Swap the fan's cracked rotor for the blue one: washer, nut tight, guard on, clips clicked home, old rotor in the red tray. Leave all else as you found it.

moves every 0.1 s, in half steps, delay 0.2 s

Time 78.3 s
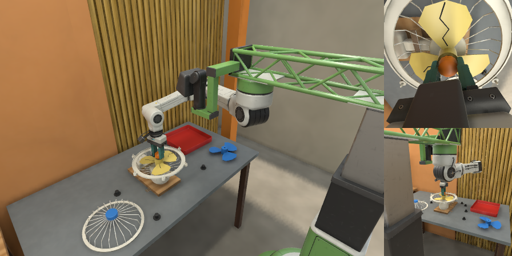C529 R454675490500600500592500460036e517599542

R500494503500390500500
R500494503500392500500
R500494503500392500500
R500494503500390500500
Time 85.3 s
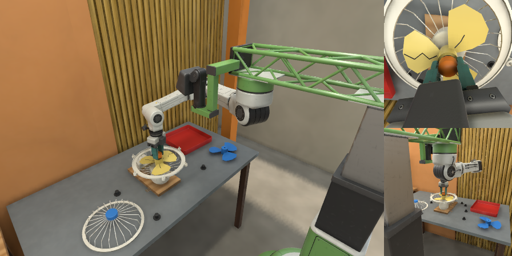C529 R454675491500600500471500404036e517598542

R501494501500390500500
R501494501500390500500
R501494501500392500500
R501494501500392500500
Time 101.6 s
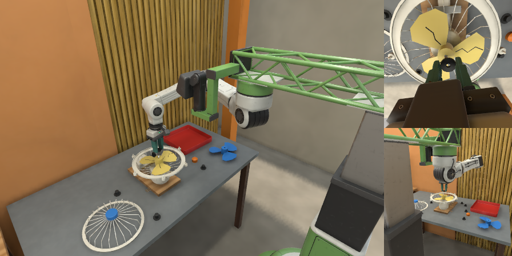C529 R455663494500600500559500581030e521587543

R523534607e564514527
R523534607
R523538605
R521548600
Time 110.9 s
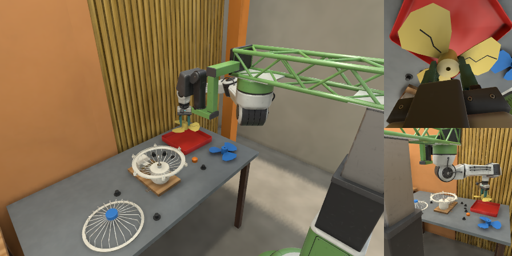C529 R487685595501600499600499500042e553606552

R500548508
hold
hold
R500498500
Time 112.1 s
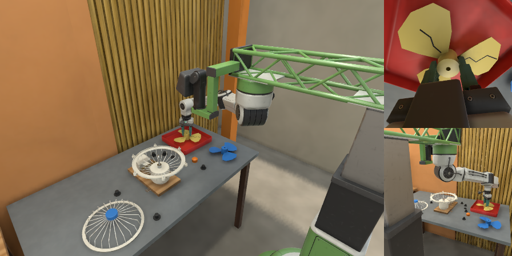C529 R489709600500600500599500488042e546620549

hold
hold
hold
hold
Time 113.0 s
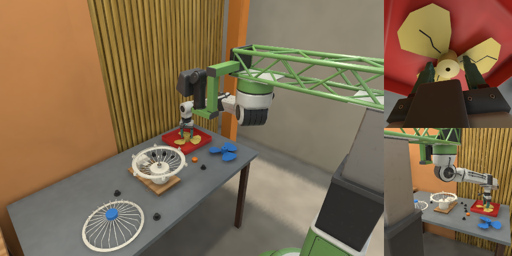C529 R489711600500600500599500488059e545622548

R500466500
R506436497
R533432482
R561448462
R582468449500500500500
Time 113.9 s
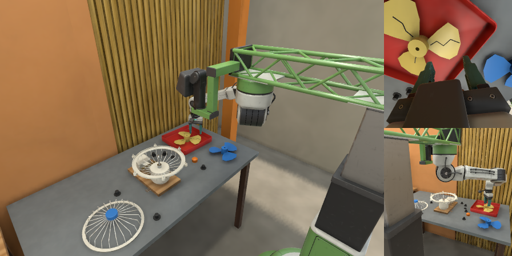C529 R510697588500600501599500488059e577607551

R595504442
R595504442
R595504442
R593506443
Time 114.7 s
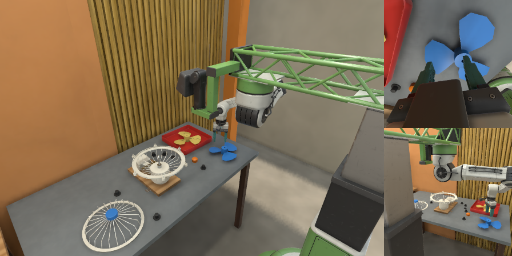C529 R549700564500600500599500489059e614600536

R514504492
R501500499
hold
hold
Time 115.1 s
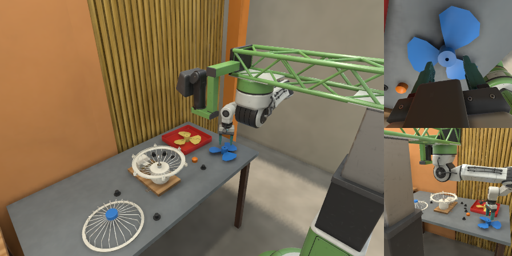C529 R554701561500600500599500489059e618600533

R497514497
R494528494
R496532496
R499530499e497526500
R500532500
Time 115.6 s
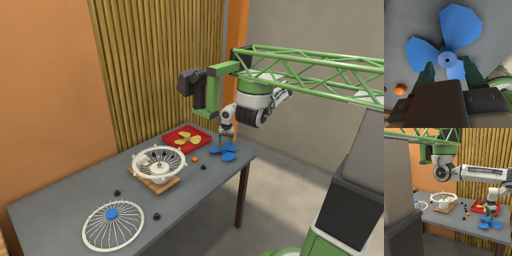C529 R553705560500600499599500489059e617603534

R500530500
R500518500
R500506500
hold
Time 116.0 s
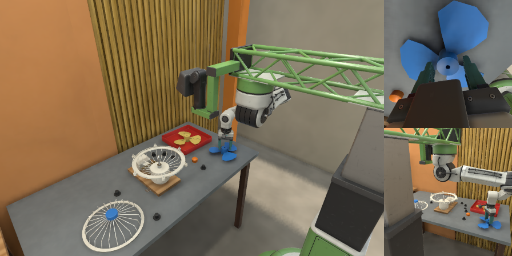C529 R553712560500600499599500489059e616607534

R500500500500500500460
R500498500500500500460
R500498500500500500460
hold
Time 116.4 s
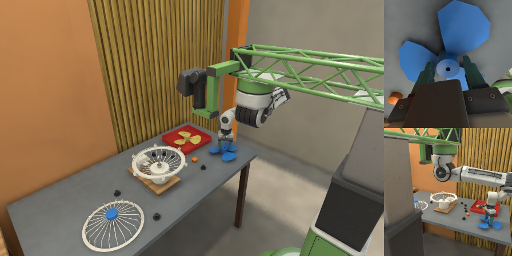C529 R553712560500600500599500489059e616608534

R500500500500500500460
R500500500500500500460
R500500500500500500490
R500500500500500500490
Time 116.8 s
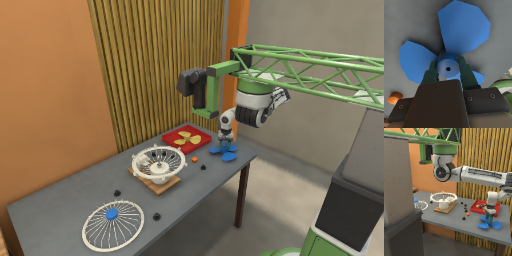C529 R553712561500600500599500489042e616607534

R500500500500500500490
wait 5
R499466499
R497432497
R489408492
R477402483
R459404470
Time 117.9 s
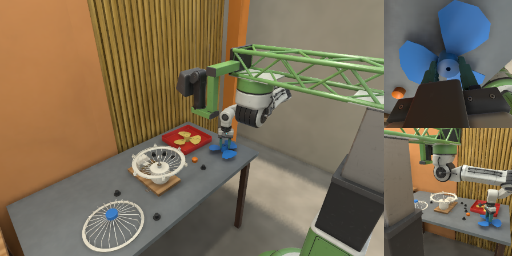C529 R552703560500600500599500489042e618599534

R443416460
R431432451e465466521
R422444445
R418454441
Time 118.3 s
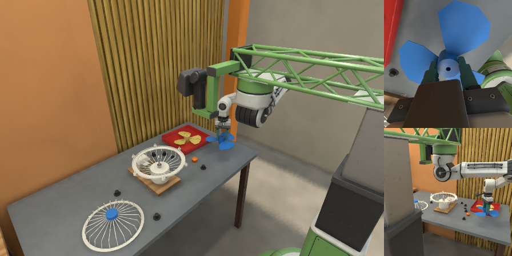C529 R543684553500600500599500489042e613588536

R414462439
R414464439
R414464439
R415464438
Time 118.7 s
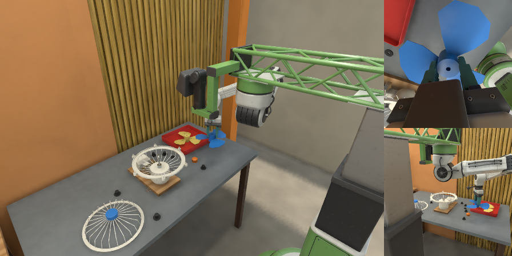C529 R525674541500600500599500489042e599583544

R414466439
R414466439
R414464439
R414464439
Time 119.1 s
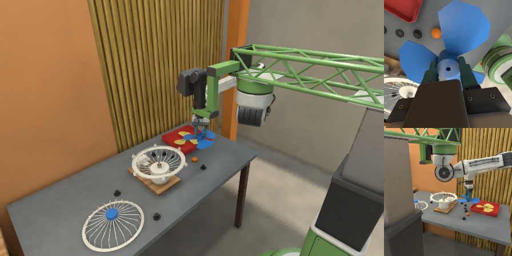C529 R506667528500600500599500489042e579581550

R414464439
R414464439
R414466439
R414466439
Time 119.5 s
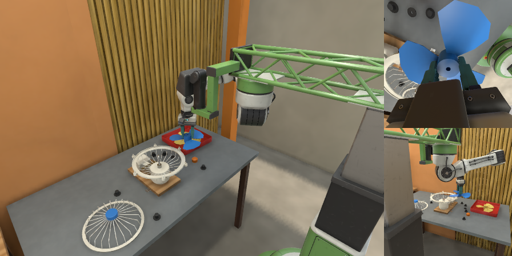C529 R488659515500600500599500489042e556578551

R414464436
R414466436
R417472439
R425494448
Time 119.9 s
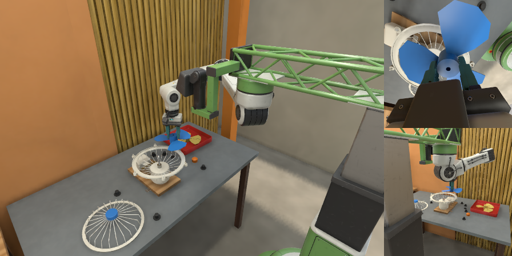C529 R469652501500600500599500489042e533575546

R438518458
R466544475
R489558492
R500556500
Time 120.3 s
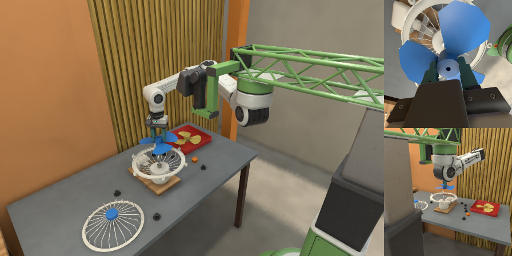C529 R455653491500600500599500489042e518578540

R500544500
R503524500
hold
hold
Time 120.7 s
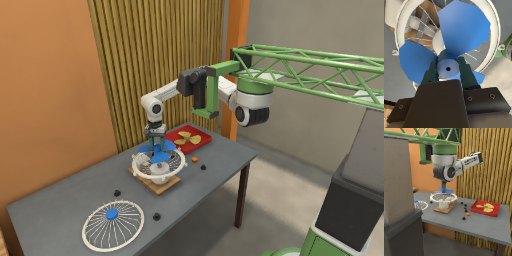C529 R454664491500600500599500489042e516584541

R500498500
hold
R500500500
R500506500
R500510500
R500510500
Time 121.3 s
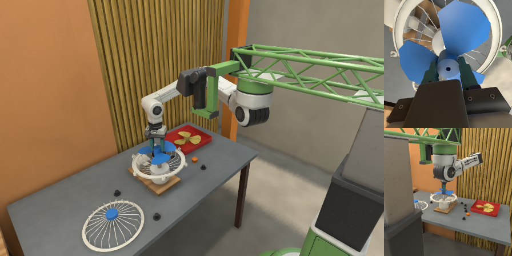C529 R454664491500600500599500489042e516584541

R500510500
R500510500
R500510500
R501508499
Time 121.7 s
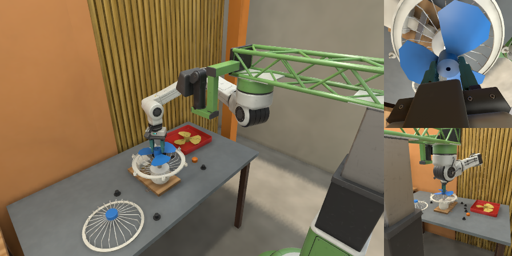C529 R454667491500600500599500489042e516586541

R501508499
R500510500
R500508500
hold
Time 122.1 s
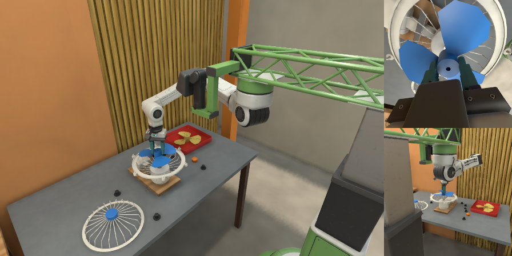C529 R454669491500600500599500489042e516587541

hold
hold
R500510500
R500522500
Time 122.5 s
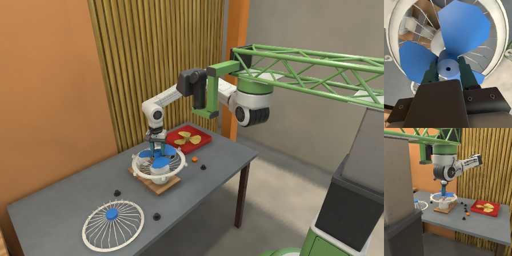C529 R454670491500600500599500489042e516587541

R500528500
R500528500
R500528500
R500528500
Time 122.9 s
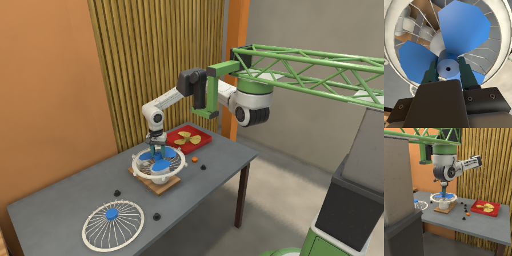C529 R454676491500600500599500489042e515591541

R501522499
R500514500
R500506500
hold
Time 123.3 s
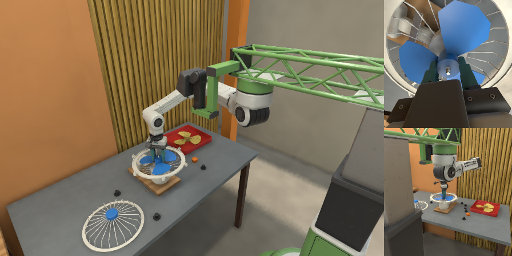C529 R454681491500600500599500489042e514594540

hold
R500500500500500500518
hold
hold
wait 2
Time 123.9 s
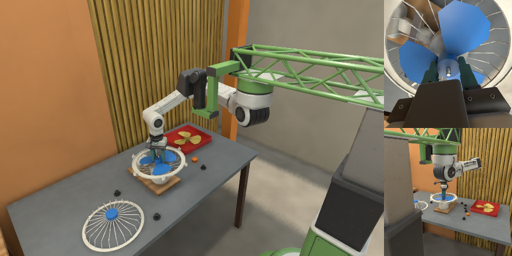C529 R454681491500600500599500489047e514594540

R501500499
hold
hold
hold
R500470500
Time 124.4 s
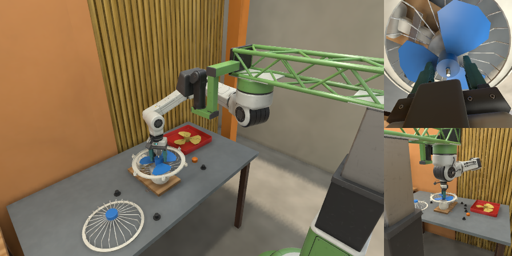C529 R454681491500600500599500489060e514594540

R501438501
R501416507500496500500
R504420518500492500500
R510456549500482500500
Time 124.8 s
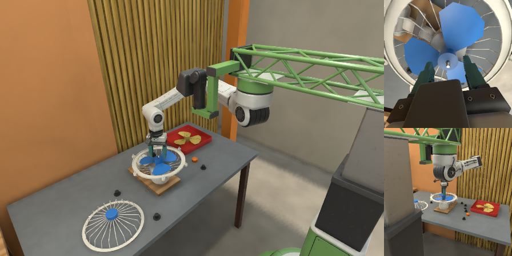C529 R454670491500600500599500490060e516587541

R517498579500470500480
R520524596501466499500
R520528596501464499500
R521530595500464500500
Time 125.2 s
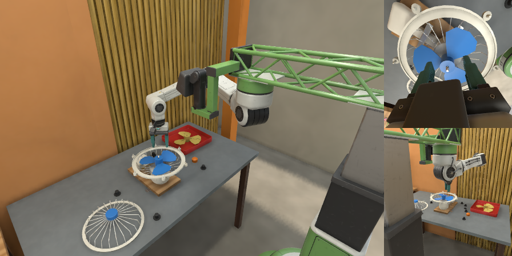C529 R457667506500600500600500509060e526586546

R521532595500464500500
R520536593500464500500
R518540592500464500500
R518550586501464501500
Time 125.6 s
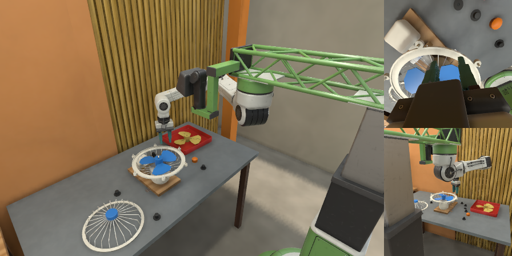C529 R462674526500600500594500535040e537591550

R517560576501464501500
R514574565500464500500
R511582554500464500500
R508590540501464501500
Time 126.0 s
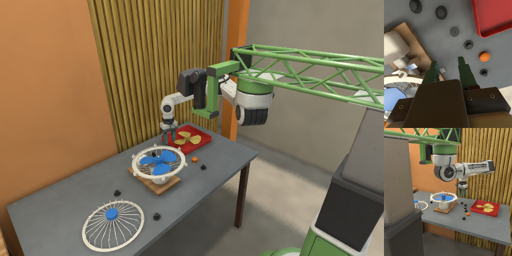C529 R465686542500600499582500558040e542600551

R506592528501466501500
R504588516503468500500
R501574507503474500500
R500544503500484500500
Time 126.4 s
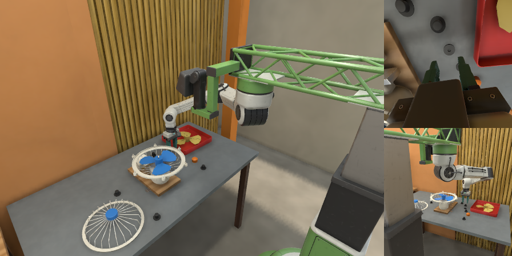C529 R467706549500600500565500576040e541612550

R500514500
hold
hold
hold
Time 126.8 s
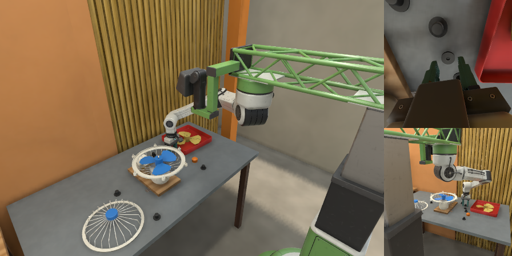C529 R467712549500600500559500581040e540616549

hold
R500508500
R500518500
R500524500
R501522501
R503522500
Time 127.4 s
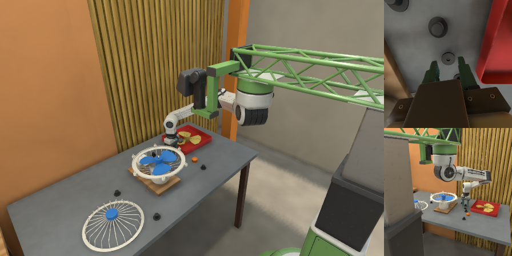C529 R466714549500600500559500581040e540618548

R501522499
R500514500
hold
hold
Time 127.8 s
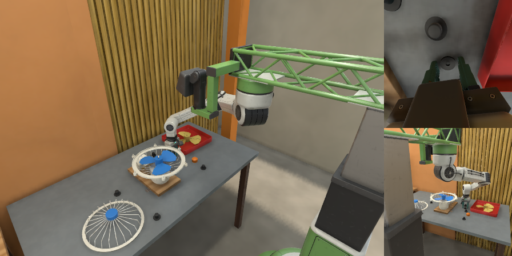C529 R467719549500600500559500581040e539621547

R499498499500500500460
hold
hold
hold
hold
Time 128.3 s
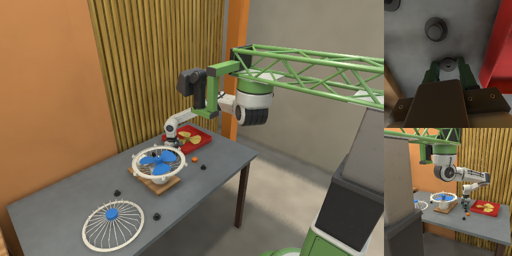C529 R467719549500600500559500581039e539620547

hold
hold
hold
R500468500
R501434499
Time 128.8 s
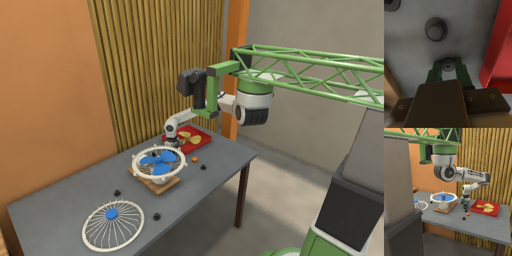C529 R467719549500600500559500581030e539620547

R500410494
R499402487500500500500
R494396475
R493400465
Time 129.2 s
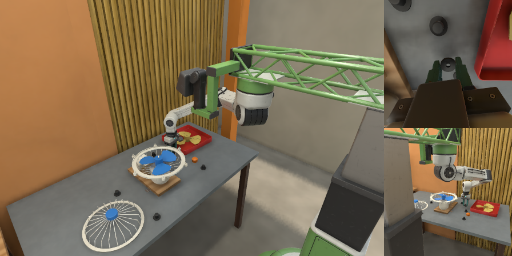C529 R466705549500600500559500581030e542609550

R492406452
R489414441
R484424428
R484434419
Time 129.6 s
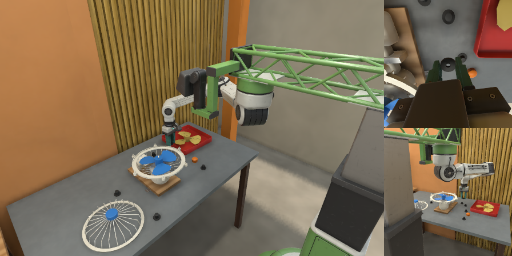C529 R465684540500600500559500581030e542596551

R482442411
R480448409
R480452407
R482452405
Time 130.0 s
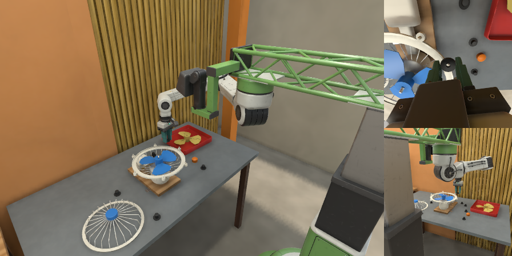C529 R461670523500600500559500581030e535588549

R480452404
R480458407
R482480417
R486506432
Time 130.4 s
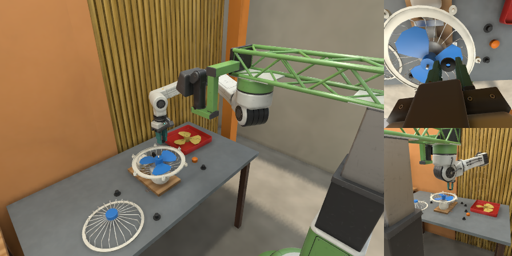C529 R457660502500600500559500581030e524582544

R492536460
R497554486
R501554499
R500542500
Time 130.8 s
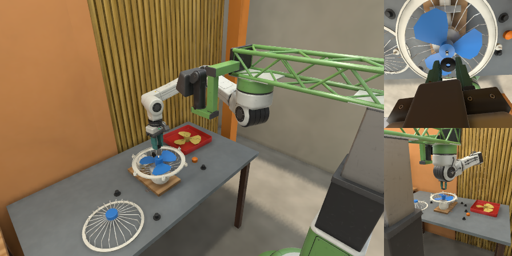C529 R454664491500600500559500581030e516585541

R501522501
R500506500
hold
R500500500
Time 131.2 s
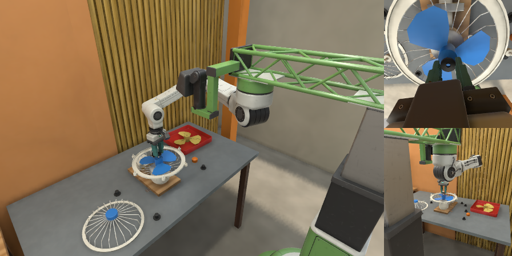C529 R454671491500600500559500581030e516588541

hold
R500502500
R500506500
R500508500
R500510500
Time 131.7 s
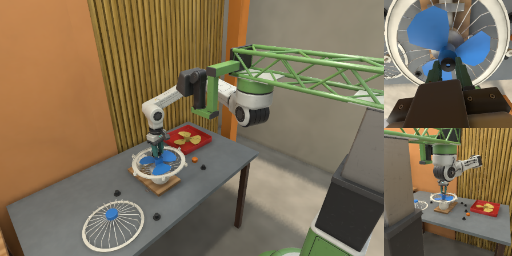C529 R454672491500600500559500581030e515589541

R500510500
R500510500
R501508501
R500510500
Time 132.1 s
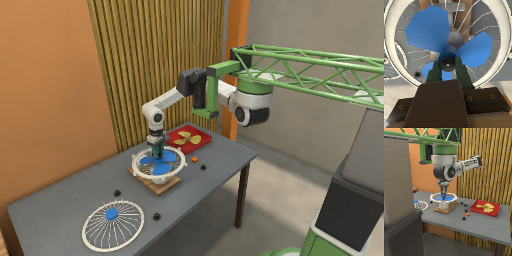C529 R454674491500600500559500581030e515590541

R500510500
R500510500
R500506500
hold
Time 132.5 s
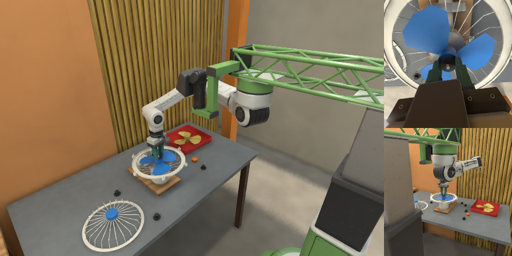C529 R454676491500600500559500581030e515592541

R501500499
hold
hold
R501500501500500500510
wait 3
